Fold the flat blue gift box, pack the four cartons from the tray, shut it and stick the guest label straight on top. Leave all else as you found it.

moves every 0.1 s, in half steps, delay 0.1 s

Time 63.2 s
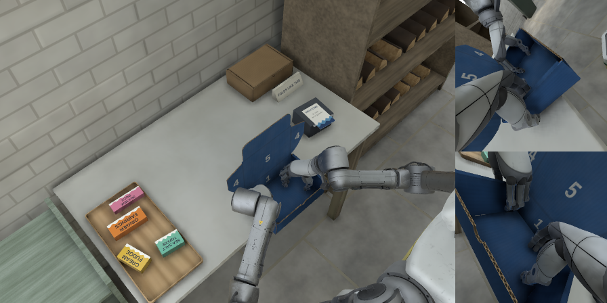C553 R551837459500600500407500538055t513515634i525587636m507587635r488587632e655820453 L512833435471594518427490432037t515472634i525418635m507421635r489426631e500800327

Rt501508499 L497512495503500505500t500497500
L497510497502500504500t500497500m500501500
Ri500498500 L497508497503500503500t500497500m500501500
L497506497t500497500i500500501
Lm500501500
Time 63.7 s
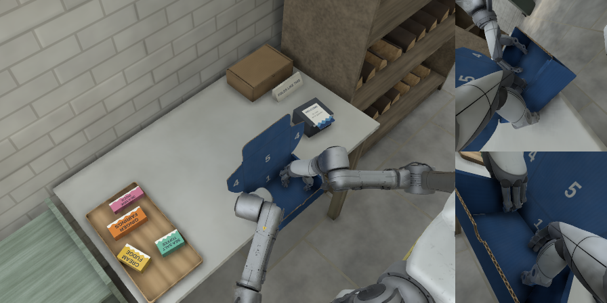C553 R551837459499600501407499538056t513515634i525587635m507587635r488587632e655821453 L512834435468592521427491432034t516468634i525416635m506419635r489424631e501801325

L496504499499500501500t500498500m500501500r500501500
Ri500498500
Lt500498500i500501499m500501500
Rt501508501m500501501 Lt500498500m500501500r500501500
Ri500497500 L497502500
Lt500498500i499500500m500501500
Li499500500r500501500
Lt500498500i500500501
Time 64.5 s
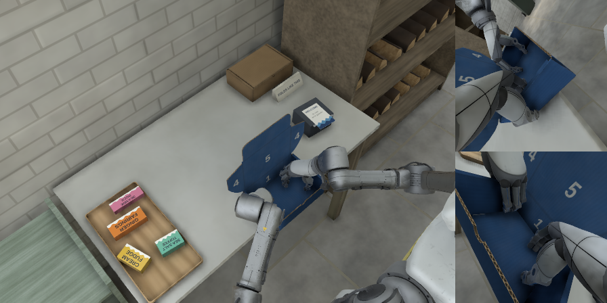C553 R551837459500600501407500538055t513515634i525586635m507586635r488587632e655820453 L512834435468592521427490432030t516463634i524415635m506419635r488423631e501801325

Li501500500
Ri499499500 Lt500498500
hold
Lt500498500
hold
Lt500498500
Ri500500501m500502500 Lt501490496i499508499m500504499r501500500
Ri501500500 Lt503475489i498517498m500509498r501501499
Rt501507499 Lt504464480i498524495m500513496r500504499
Ri500501500m500499500 L499502499t504465481i498522495r500506499
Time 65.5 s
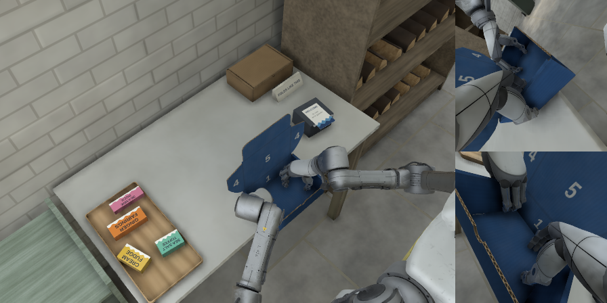C553 R551837459500600501407500538055t513515634i525586635m506588635r488587632e655820453 L511835434467592521427490432022t517458633i525419635m506421635r489424631e501801325

Ri500501500m500499500 Lt504466482m500512497r500506499
Lt503467482r500505499
Lt503469483m500508498r500504499
Rt501509500i500503500 L509498505t502470484r500505499
Lt502471484i500510497m500505499r500503500
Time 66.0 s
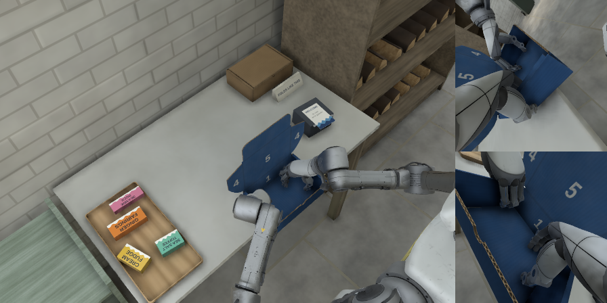C553 R550837459499600501407499538056t513514633i524585635m506587635r488587632e655821453 L510835434467592520428489432005t519451631i524431633m506430633r489430630e500801324

Ri501503501m500500501 L510496507t502470484m500506499
Ri501503501 Lt502470483
Rt502510501i501504501 Lt502469483r500501500
Lt502469483r500499500
Lt501470483r500500499
Rm500499500 Lt501470483r500501499
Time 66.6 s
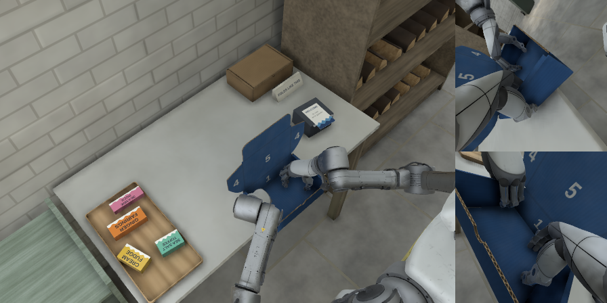C553 R550837459500600501407499538056t513515634i525586636m506587636r488587632e655820453 L510835434467592520428489432004t519451632i524431633m506430634r489430630e500801324

L512498505507502501500t500475487i499507498m500504498r500504499
Ri500504500 L511500502522504509500t498481491i500503499m500502499r500502500
L513502501536506516500t498485494i500501500m500501500r500501500
L513502498541508520500t497488495i500498500m500499500r500499500
L511504499541508520500t497489496i500497501
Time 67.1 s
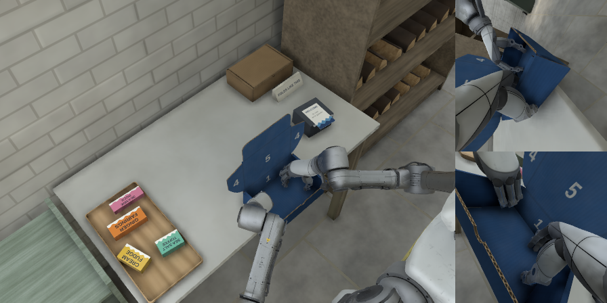C553 R551837459500600501407500538056t513515634i525588636m506588635r488587632e655820453 L511835434459582539426495433007t518453633i525430634m507430634r489430630e505806315

Rt502509499m501498500 L508510500541508520500t496489496m500499500r500499501
L508512500535508518500t501488495i500501500
L507518501523506513500t501488495
Ri500502500 L506526503t501489495
L503530503510504507500t500496498i500500501m500500501
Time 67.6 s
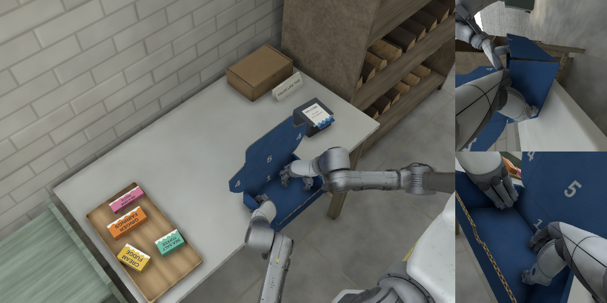C553 R551837459497600502407496538054t513517634i525588635m507587635r488587632e656821452 L511834434453568556424501435011t517456633i524430634m507429634r489429631e512812306

Rt501506500i500501500 L502534504t498507500
L500536503t498512501i500500501m500500501
Rm500498501 L499536501t498511501r500499500
Rt501505500 L494534500
Ri500500501 Lt500502500
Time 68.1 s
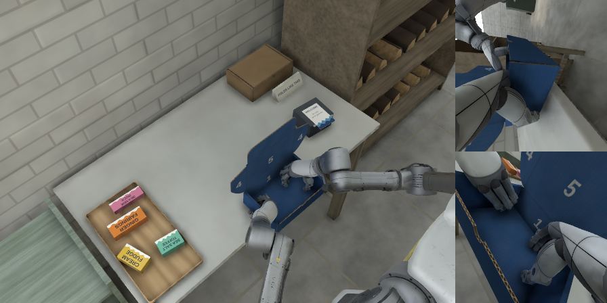C553 R551837459496600502407496538054t513517634i525588635m507587635r488587632e656821452 L513835434455570556423502436024t515470635i524429635m507429635r489429631e511812306

R501528501t501504500m500497502 L492530500
L490524502
R501524501t501503500 L492514500
R501522501i499500500 L492508500
Rt500503500 L493508499
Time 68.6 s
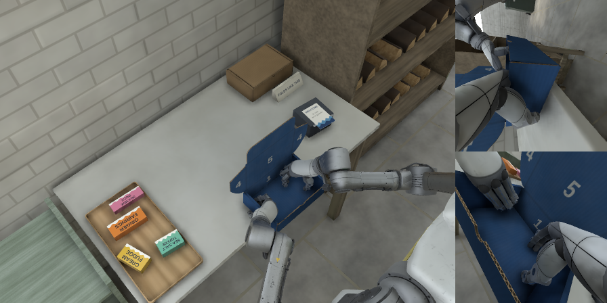C553 R551837460497600502407497538054t513517634i525587636m507587636r488587632e656821452 L512835434454569556424501435024t515469634i524429635m507429635r489428631e511812306

Rt500503500
Rt500502500i500499499
hold
L497512497
hold
Rt500502500 B502500500
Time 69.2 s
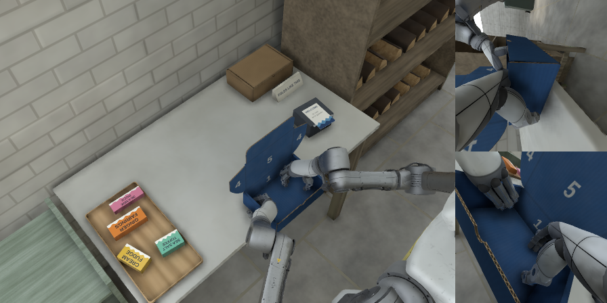C553 R550837460498600502407497538054t513516634i524586635m507586636r488587632e656821452 L512834434453567557424501435024t515469634i524429635m507429635r489428631e512813306

B503500500
Rt500501500m499499500 B504500500
B505500500
B506501500
Rm500502501 B507501500
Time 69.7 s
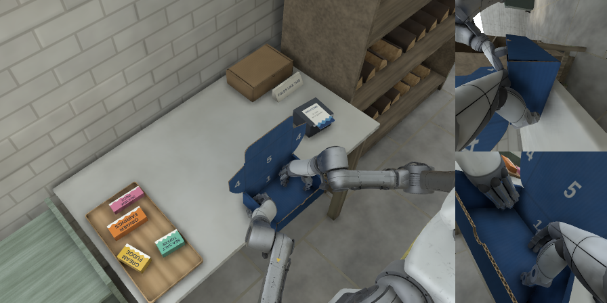C553 R549837460499600501408499538055t513513633i524586635m506584635r488587632e654821454 L511834435452566557424501435024t515469634i524429635m507429635r489428631e511813307

Rt501504501 B507501500
Rm500504501 B508500500
Rt501506501 B509500500
Rm500504501 B510500500
Rm501503500 B510501500
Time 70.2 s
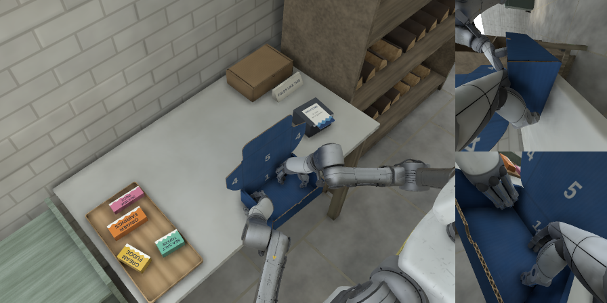C553 R546837463499600501407499538056t513514634i524586635m506587636r489586632e651821457 L508834438453566558423502436024t515469634i524429635m507429635r489428631e508813309

Rt501505500 B511501500
B511501500
Rm500501500r500503499 B511500500
B511500500
Rm499500500 B512501500
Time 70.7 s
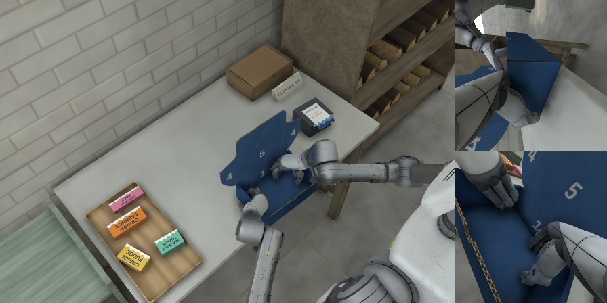C553 R542837467499600501407499538055t513516634i524586635m507589635r489586631e647821461 L504834442453566559423502436024t515469634i524429635m507429635r489428631e504812313

Rr499503500 B512501500
Rm500499500r499503500 B511501500
Rt500503501r498504500 B511500500
Rm500499500 B511501500
Rm500499500 B510501500
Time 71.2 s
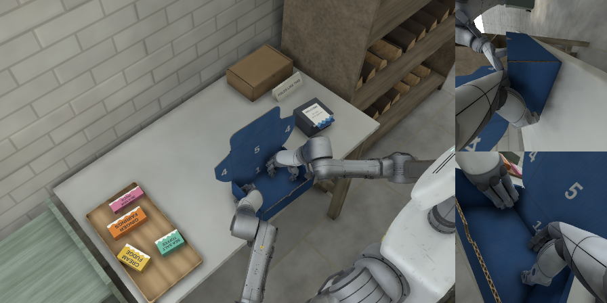C553 R538837471500600501407499538055t513516634i524586635m506588635r489587631e643821465 L500834446453566559423502436024t515469634i524429635m507429635r489428631e499812317

Rt500503500 B509501500
Rr499504500 B509500500
B509500500
B508500500
Rt500503500 B507501500
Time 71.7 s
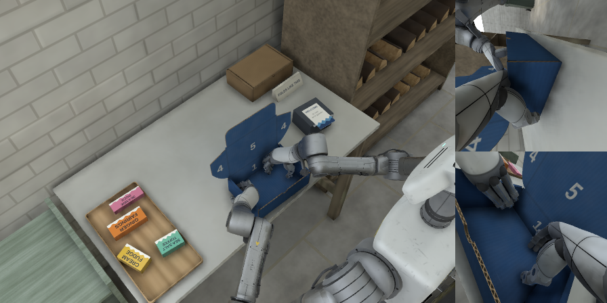C553 R535837474499600501407499538055t513515634i524586635m506587635r489587631e639821468 L497834449453566559423502436024t515469634i524429635m507429635r489428631e496813320

B506501500
B505500500
Rr499504500 B504500500
B504500500
hold
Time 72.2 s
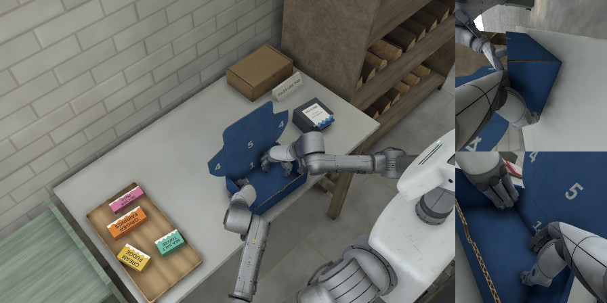C553 R533837476499600501407499538055t513515634i524586635m506587635r489588632e638821470 L495834451453566559423502436024t515469634i524429635m507429635r489428631e495813322

hold
Rt500503501
B502500500
B503500500
B505500500
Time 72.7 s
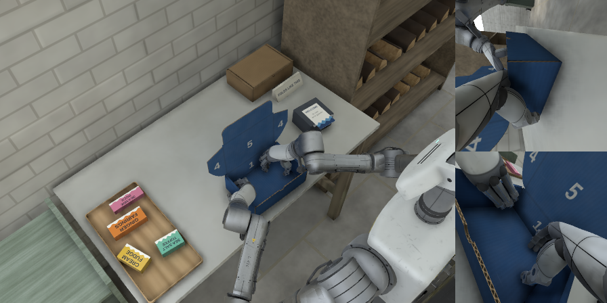C553 R533837477500600501407499538055t513515634i524586635m506587635r489587632e637821471 L494834452453566559423502436024t515469634i524429635m507429635r489428631e494813323

B506501500
B507501500
Rt500502500 B508501500
B509500500
B511500500
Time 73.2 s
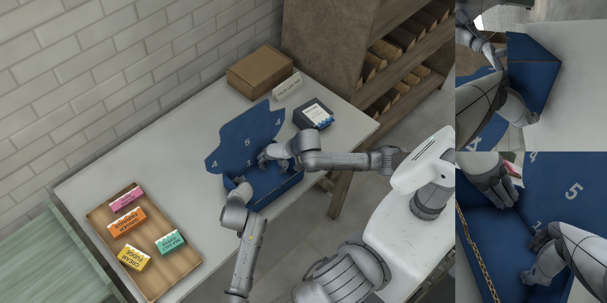C553 R530837479499600501407499538055t513515634i524586635m506587635r489587632e634821473 L492834454453566559423502436024t515469634i524429635m507429635r489428631e491813325

B511501500
B511501500
B511501500
B511500500
B510500500
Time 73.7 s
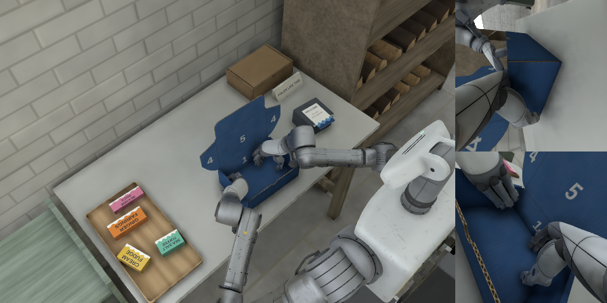C553 R526837483499600501407499538055t513515634i524586635m506587635r489587632e630821477 L488834458453566559423502436024t515469634i524429635m507429635r489428631e487813329

B510500500
Rr500503499 B509501500
B508501500
B506501500
B506500500
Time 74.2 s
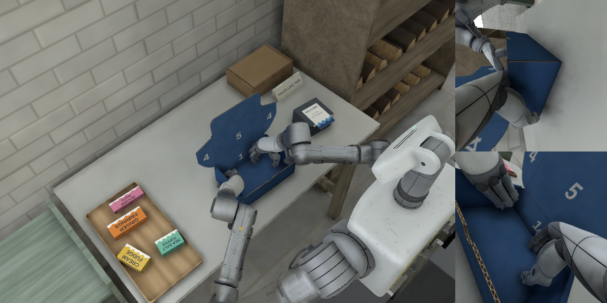C553 R523837487499600501408499538055t513515634i524586635m506587635r489586631e627821480 L485834461453566559423502436024t515469634i524429635m507429635r489428631e484813332

Rr499504500 B504500500
B503500500
Rr499505500
B503500500
B504500500
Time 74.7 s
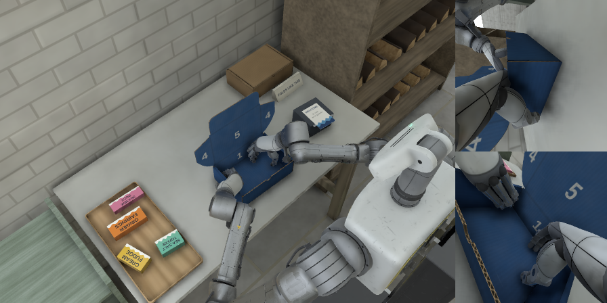C553 R522837487499600501408499538055t513515634i524586635m506587635r489587631e626821481 L484834462453566559423502436024t515469634i524429635m507429635r489428631e483813334

Rt500502501
hold
hold
R500454500500500500500t500501501i500502501m500501500r498505500 L499486501500500500500t500501500i500499500m500499500r500499500
R500408500t500499500m500502500r498506499 L500470500499500499500t499505500i500495500m500495500r500495500
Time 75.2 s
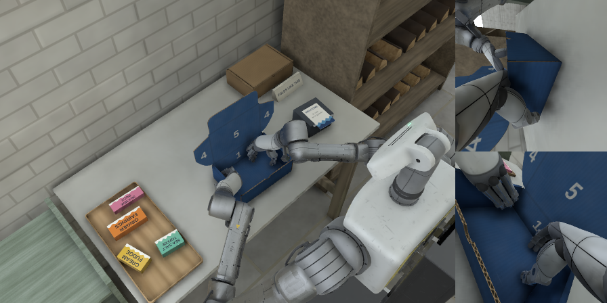C553 R521835488501600500408501538054t513516635i524587635m506587635r488590631e624820483 L483833463453567557423502436024t515470634i524429635m507429635r489428631e482812334

R500388497t500497500i500502500r499504500 L500448500497502495500t499508500i500492500m500492500r500492500
R508404491t500497499r500501500 L507434493488506486500t498510499i500490500m500490500r500490500
R514422488r501498500 L509420490473510473500t498510499i500490500m500490500r500490500
R519446493500496500500r501496500 L505418491461510462500t499507500i500493500e414390551
R551466509499484499500 L498430493461506462500
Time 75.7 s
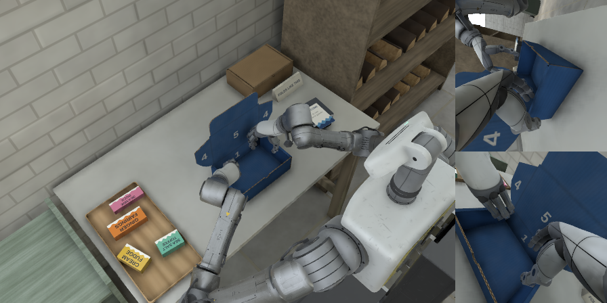C553 R523813487499600501407499538059t512513634i524589635m506589635r488591631e617814489 L484818461469583547421504439051t513483634i525416635m507415635r489415631e467795341

R588478525499470499500 L489450488469498469500
R598482540499462499500 L467466471479476476500
R586484545499460499500 L441476452487454478500
R563486543499462499500 L419486441493440481500
R549490541499466499500 L412492440496436483500
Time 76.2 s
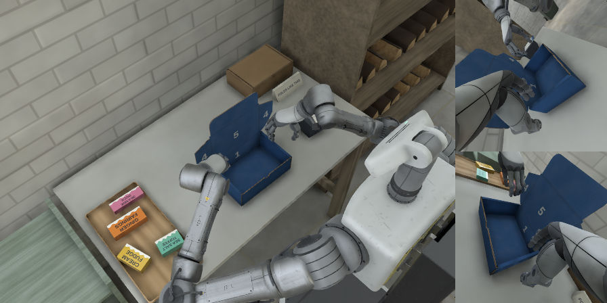C553 R543808496500600500400500508059t512513634i524589635m506589635r488590631e639808497 L473810452481595526441510420053t513484634i525415635m507414635r489414631e462785336

R542490540500466500500 L408496444496434486500
R543488542500464500500 L407496451496434486500
R545488543499460501500 L399498466496436486500
R545488543499458501500 L387500485495438485500e503512511
R540490539500460500500 L377502505495440485500
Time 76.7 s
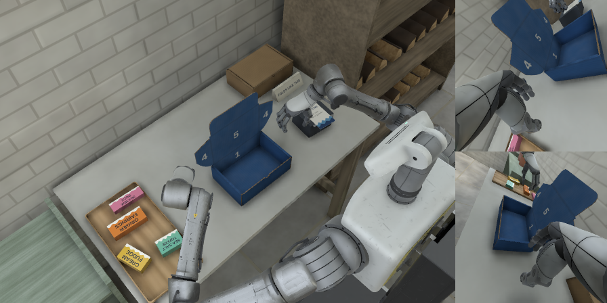C553 R553806507500600500403500474059t512513634i524589635m506589635r488590631e651799503 L447809441484598512495512401053t513484634i525415635m507414635r489414631e464786327

R536492535499460499500 L372504520495444485500
R531492531499462499500 L373504528495448488500
R528492525500464500500e498478514 L373504531497450489500
R519494515500478500500 L375510528495452490500
L381520525495456490500
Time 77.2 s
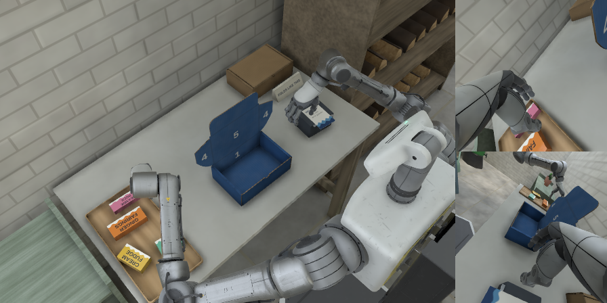C553 R561804514500600500416499446059t512513634i524589635m506589635r488590631e654792507 L415811447495600503541504409053t513484634i525415635m507414635r489414631e461785344

L400534518497462492500
R501498499501500499500 L423542511498472496500
R501498499 L451536507499482499500
L473520503499490501500
L492508503
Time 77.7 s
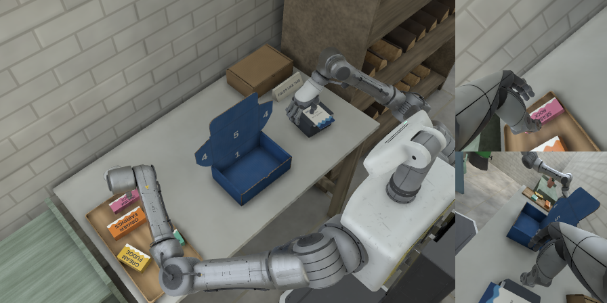C553 R561804514500600500416500446059t512513634i524589635m506589635r488590631e654792507 L397820449501600500561499421053t513484634i525415635m507414635r489414631e460784357

hold
hold
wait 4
L503496497
hold
hold
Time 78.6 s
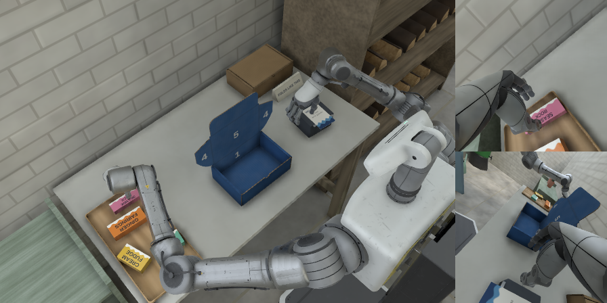C553 R561804514500600500416500446059t512513634i524589635m506589635r488590631e654792507 L397820450500600500561500421053t513484634i525415635m507414635r489414631e461784357

hold
R501498499 L503530497
L505558494
L505566494
L503552497
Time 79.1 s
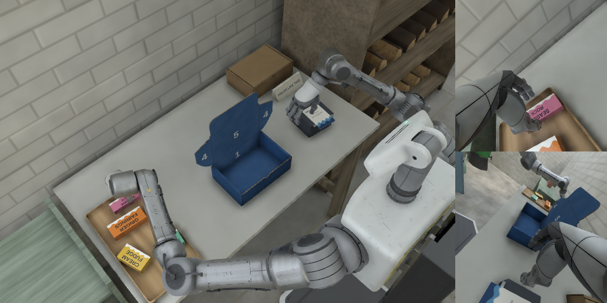C553 R561804514500600500416500446059t512513634i524589635m506589635r488590631e654792507 L397829449500600499561500421053t513484634i525415635m507414635r489414631e463788357

L501540499
L503534497500498500500t500497500i500501500m500501500r500502500
L501520499t501494500i500505500m500505500r500505500
L500508500t501491500i500508500m500508500r500508500
Lt502489500i500510500m500510500r500510500
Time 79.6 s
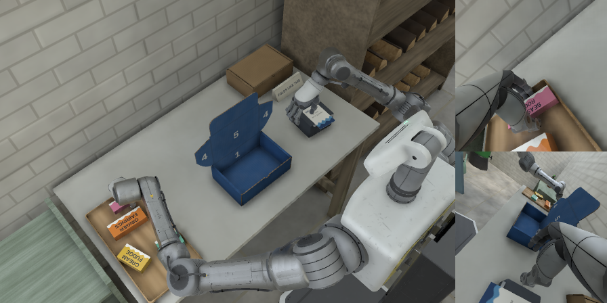C553 R561804514500600500416500446059t512513634i524589635m506589635r488590631e654792507 L397837449500600500562499421043t514479634i525419635m507419635r489419631e464791358

Lt500499500i501500500m499500500r500505500
Lt500497499i500501500m500499500
L501496499t500492498i500502499m500500499
L501488499t501490498i499504499r500502500
L501474499t501489498i499506499m500504499
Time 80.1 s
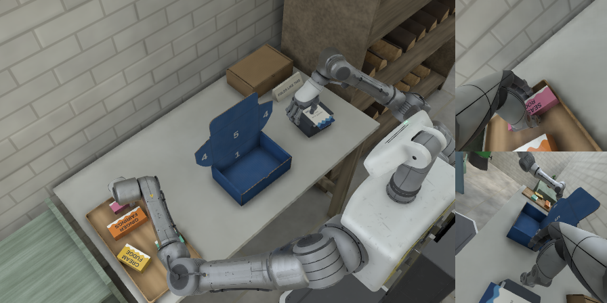C553 R561804514500600500416500446059t512513634i524589635m506589635r488590631e654792507 L397836449500600500562500421037t514475634i525422635m506421635r489422632e464790358

L501450499t500490498r500503499
L503436500t500491498i500507499r500503499
L503450500t500490498
L501478499t500490498i500506499
R501498499 Lt500490498m500502500
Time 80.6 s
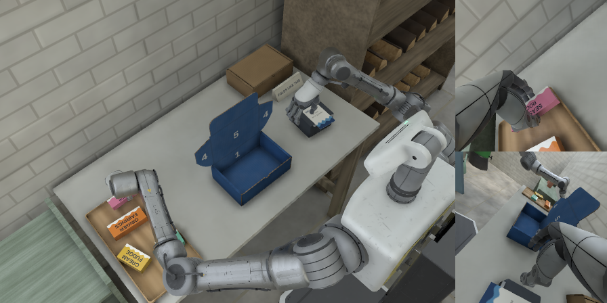C553 R561804514500600500416500446059t512513634i524589635m506589635r488590631e654792507 L397826449500600500562500421036t514475634i525423635m506423635r489423631e462787357

Lt500490498
L507494498500504500500t500490498
L536476492500516500500t500490498
L567458485500528500500t500490498
L587454478500536500500t500490498
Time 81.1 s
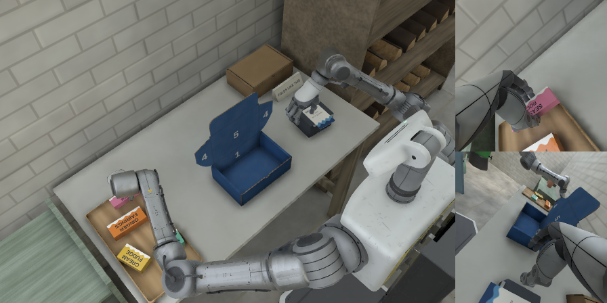C553 R561804514500600500416500446059t512513634i524589635m506589635r488590631e654792507 L403822448500600499553500415036t514475634i525423635m506422635r489423631e462787352

L592460475501540499500t500490498
L596472474501540499500t500490498
L600478472500540497500t500490498
L604484467499540499500t500490498
L604484465499540499500t500490498
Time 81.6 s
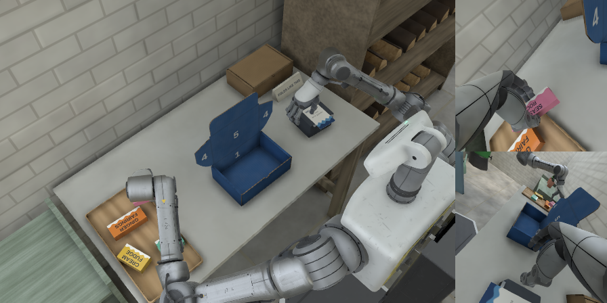C553 R561804514500600500416500446059t512513634i524589635m506589635r488590631e654792507 L428815442499600500521500402036t514475634i525423635m506422635r489423631e462786337

L604486467500538497500t500490498
L605488473500538497500t500490498
L600492482500540497500t500490498
L596494492499540499500t500490498
L590496505499540499500t500490498
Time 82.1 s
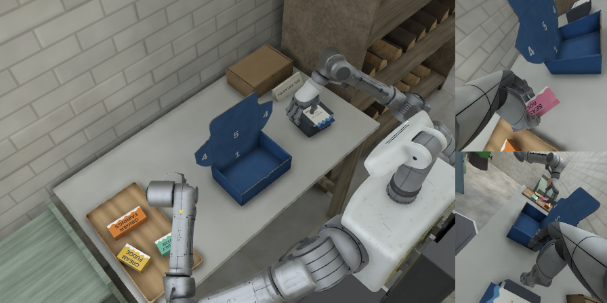C553 R561804514500600500416500446059t512513634i524589635m506589635r488590631e654792507 L453813436499600500488500401036t514475634i525423635m506422635r489423631e463786328

L587496517500540497500t500490498
L585498528500538497500t500490498
L587498538499538499500t500490498
L589498548499538499500t500490498
L592496556500538497500t500490498
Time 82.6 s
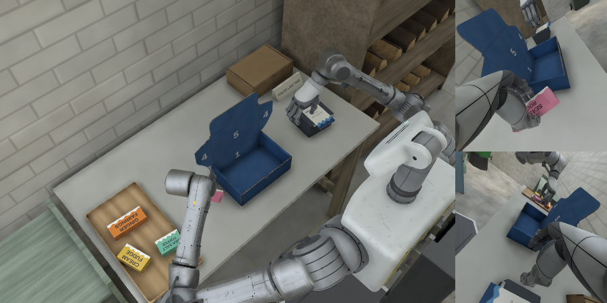C553 R561804514501600500416501446059t512513634i524589635m506589635r488590631e654792507 L475813444499600500455499411036t514475634i525423635m506422635r489423631e462787339

L591496563501536499500t499490498
L587498570501534499500t499490498
L585498573500532500500t499490498
L583498575500528500500t499490498
L583498575501524499500t499490498
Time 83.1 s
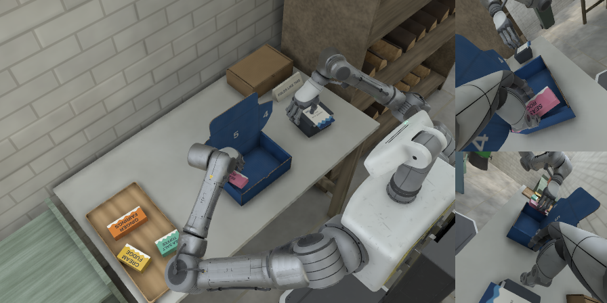C553 R561804514501600500416501446059t512513634i524589635m506589635r488590631e654792507 L497813462500600499431499428036t514475634i525423635m506422635r489423631e464788364

L582502573501520499500t499490498
L577504567503514500500t499490498
L568506559t499490498
L557516551503502500500t499490498
L545528540t499490498
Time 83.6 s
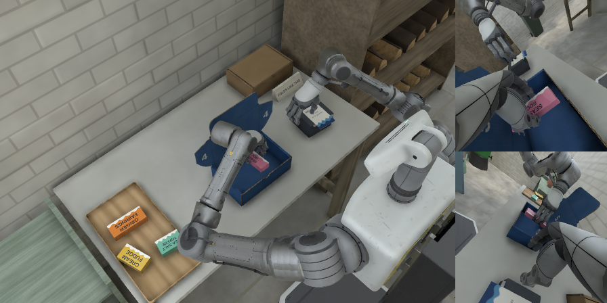C553 R561804515500600500416500446059t512513634i524589635m506589635r488590631e654792507 L516815479500600499423499436036t514475634i525423635m506422635r489423631e472790385

L530550524t499490498
L513568509t499490498
L503578500t499490498
L500572497t499490498
L500554497t499490498
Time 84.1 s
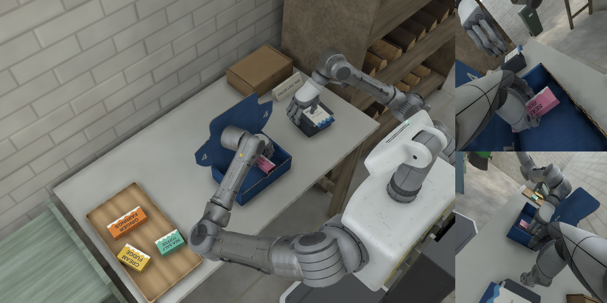C553 R561804514500600500416500446059t512513634i524589635m506589635r488590631e654792507 L520832483500600500423500436036t514475634i525423635m506422635r489423631e478797386

L500534497t499490498
L500516497500500500500t499490498
Lt499492499i500504500r500501500
Lt500497500i500501500m500501500
Lt500501500i500499500m500499500r500499500
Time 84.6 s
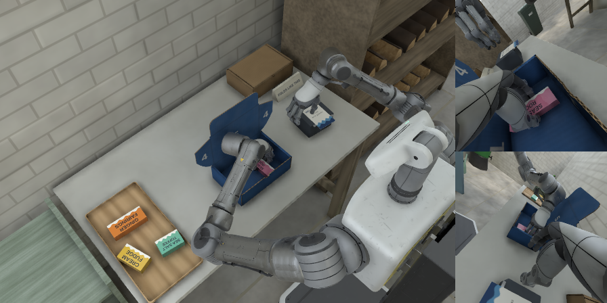C553 R561804514500600500416500446059t512513634i524589635m506589635r488590631e654792507 L520836483500600500423500436036t514475634i525423635m506423635r489424631e479799386

hold
Lt500501500i500499500m500499500r500499500
Li500499500m500498500r500498500
Lt500503500i500497500m500497500r500497500
Lt499505500i500495500m500496500r500494500
Li500496500
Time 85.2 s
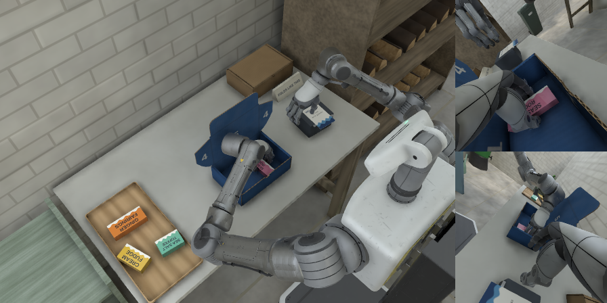C553 R561804514500600500416500446059t512513634i524589635m506589635r488590631e654792507 L520837483500600500423500436043t514478634i525419635m507419635r488420631e479799385

Li500498500m500498500
L500498497
Lm500499500
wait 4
L498498496
hold
hold
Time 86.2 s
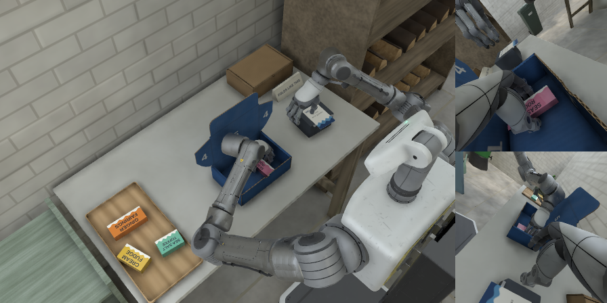C553 R561804514500600500416500446059t512513634i524589635m506589635r488590631e654792507 L519837483500600500423500436049t513482634i525416635m507416635r488416631e479799385

hold
L500452497e493488510
L498408496
L488394486500496500500
L473412473500492500500t500502500i500498500m500498500r500498500
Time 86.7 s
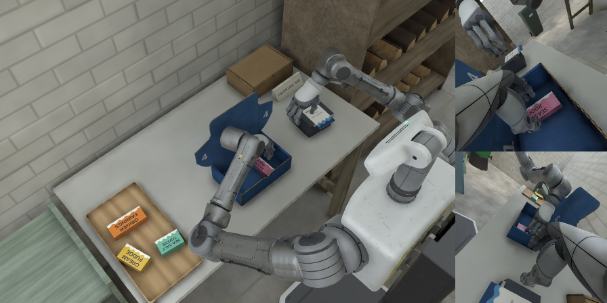C553 R561804515500600500416500446059t512513634i524589635m506589635r488590631e654792508 L519823482500600500424500435049t513482634i525416635m507416635r488416631e475794387

L448442450500486500500t499505500i500495500m500495500r500494500
L427470432500482500500t499508500i500492500m500492500r500491500
L415488421499478499500t498510500i500491500m500491500r500490500
L415492421499476499500t499507500i500493500r500494500
L414494423500474500500
